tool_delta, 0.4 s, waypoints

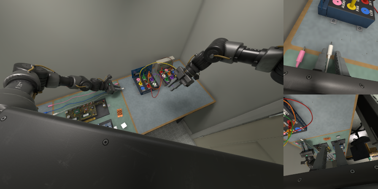R 176 525 350, -59 77 -25, 39 0 -92, 21. L -185 728 477, 65 69 31, 43 0 -90, 21. Base. Head 12 60. Camera 759, 0 87 50, 100 0 0

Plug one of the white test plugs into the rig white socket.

R500500500 L496500520501499499501 B500500501
